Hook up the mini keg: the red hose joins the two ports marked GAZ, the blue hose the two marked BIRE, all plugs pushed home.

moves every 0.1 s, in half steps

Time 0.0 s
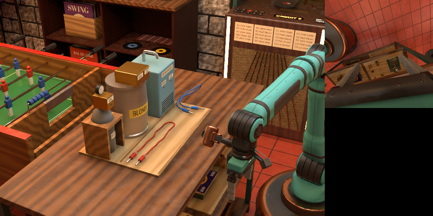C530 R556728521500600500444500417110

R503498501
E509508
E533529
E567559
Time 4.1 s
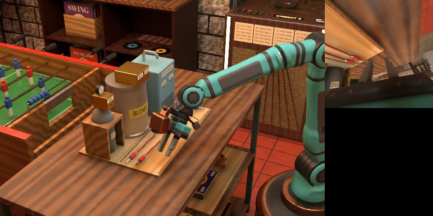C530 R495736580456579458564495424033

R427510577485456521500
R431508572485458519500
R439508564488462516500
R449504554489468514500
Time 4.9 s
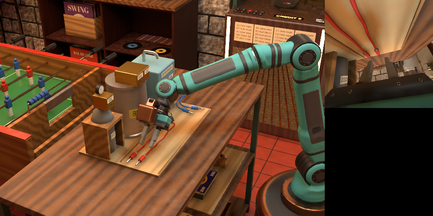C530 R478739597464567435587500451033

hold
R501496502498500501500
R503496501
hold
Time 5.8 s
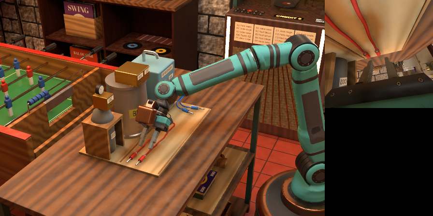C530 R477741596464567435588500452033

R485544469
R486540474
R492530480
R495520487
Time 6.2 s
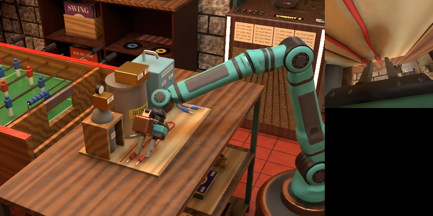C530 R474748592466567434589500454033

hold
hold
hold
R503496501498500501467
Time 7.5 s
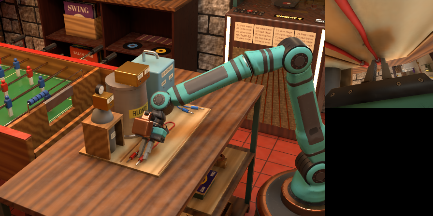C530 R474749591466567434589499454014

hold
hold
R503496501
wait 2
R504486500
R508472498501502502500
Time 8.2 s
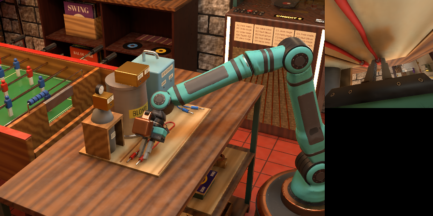C530 R474749591466567434589499454014

R512450496501506502500
R516434496500512500500
R519426497500522500500
R521424497500530500500
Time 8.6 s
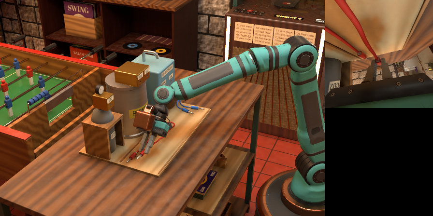C530 R476740590462567436586500449014

R522428498501538502500
R523434499501544502500
R523440501501548502500
R523440502500550500500
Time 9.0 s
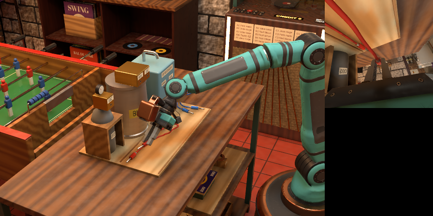C530 R479730590449567446572500431014

R523440503500550500500
R524440503500550500500
R525440504502550501500
R524440504502550501500
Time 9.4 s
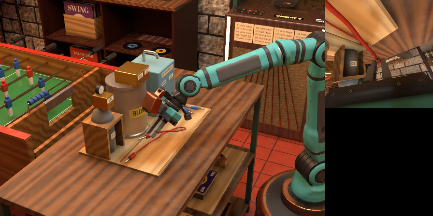C530 R482721591436568463550500414014

R522438506501550503500
R521436508499550502500
R518434509499550502500
R515432513500550500500
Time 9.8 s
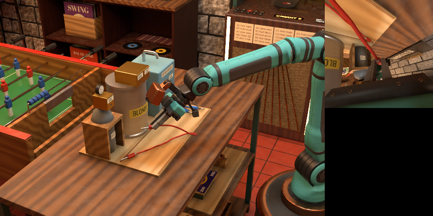C530 R485712592428567481525500403014

R511432513502550501500
R507430516502550502500
R508430517500552502500
R507428518500552502500
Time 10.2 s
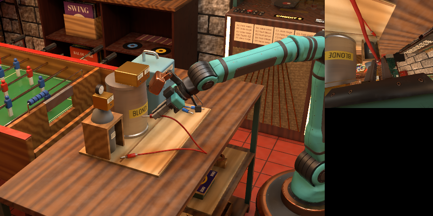C530 R486703593426567499501501400014

R508426520500552500500
R508428519500550500500
R509436517502546500500
R508444515502540500500
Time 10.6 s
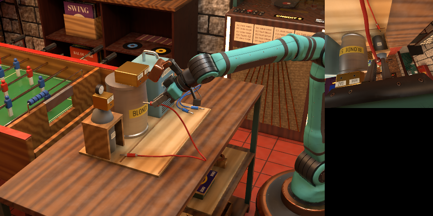C530 R487690597429567522471500404014

R507456510502530499500
R505470507500522500500
R506482504
hold
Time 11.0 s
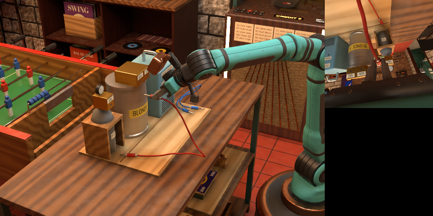C530 R488685598433567532457500410014

hold
hold
hold
hold
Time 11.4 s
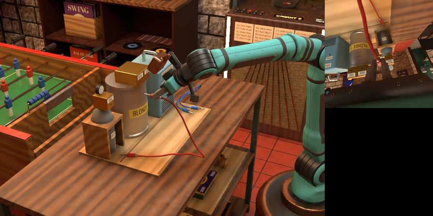C530 R488684598433567533456500410014

hold
hold
hold
hold
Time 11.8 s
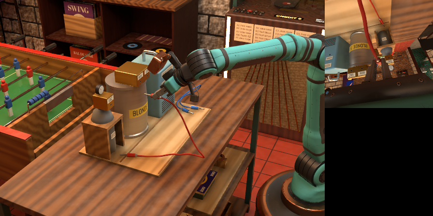C530 R488684598433567533456500410014

hold
hold
hold
hold
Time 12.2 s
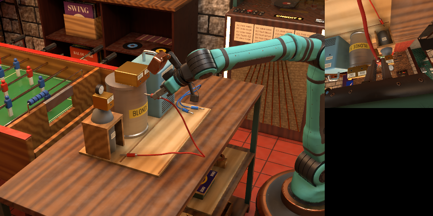C530 R488684598433567533456500410014

R488506499
R470518497
R437534495500502500500
R411548496
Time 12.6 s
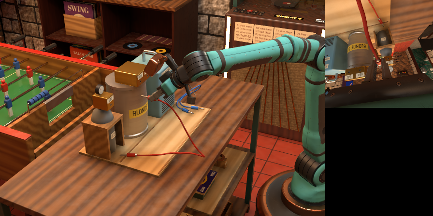C530 R485686598433567533456500410014

R395550500501504502500
R395546505
R407534511
R425522516
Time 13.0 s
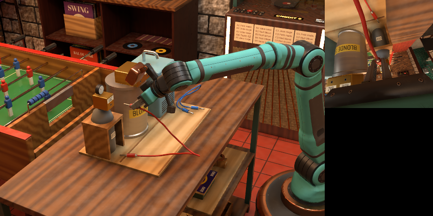C530 R467695598434567534455501411014

R448510513
R467504510
R483498506
hold
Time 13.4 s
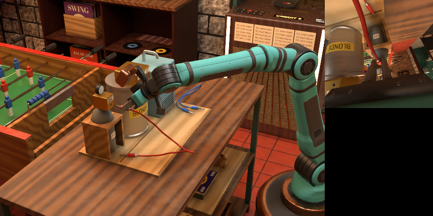C530 R459697600434567534455500411014

hold
hold
hold
R497496504
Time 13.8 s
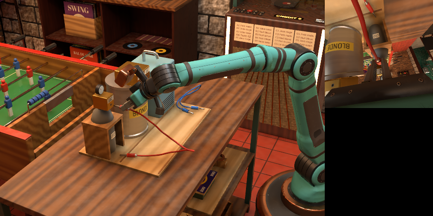C530 R459697600434567534455500411014

R490496507501498502500
R485496510
R483496511
R479496513506500499500
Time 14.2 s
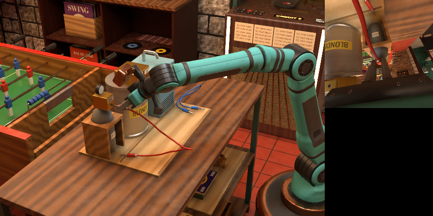C530 R457697601433566534455501410014

R476496514515500495500
R472498516526500489500
R472498516530500489500
R476498514513500496500
